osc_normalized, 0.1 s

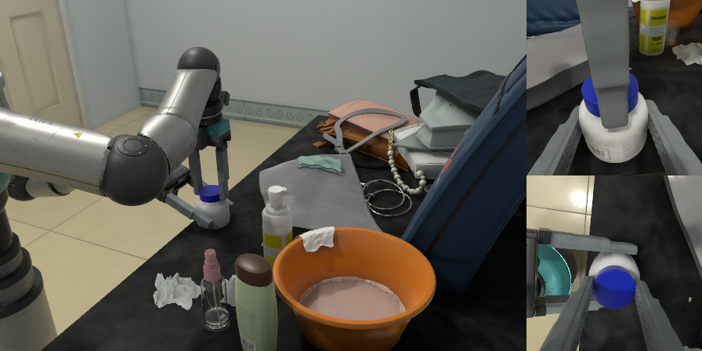R 413 -72 69, 0 1 -100, 74 -67 0, 43. L 419 -79 23, 62 -68 -38, -74 -68 1, 61. Camera 262 -933 522, 25 86 -44, 95 -30 -4

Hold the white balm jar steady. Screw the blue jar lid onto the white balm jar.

[0.000, 0.000, 0.000, 0.005, -0.008, -0.277, 0.18, 0.000, 0.000, 0.000, 0.000, 0.000, 0.000, -0.29]
